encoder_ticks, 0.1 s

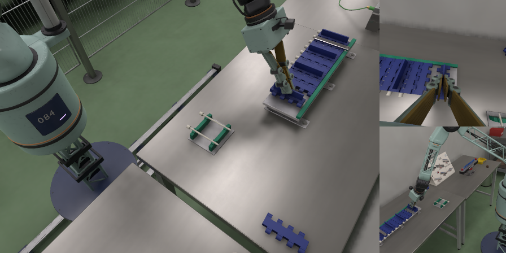R joints -47 50 106 93 -22 -51, 720 556 100, 51 0 -86, 1 -100 0, 5. Torso joints 235. Camera 938 -114 779, -44 41 -80, 76 64 -8
1513,2621,3255,3106,1799,1462,5,235

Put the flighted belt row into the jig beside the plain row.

1514,2627,3242,3132,1803,1436,0,235
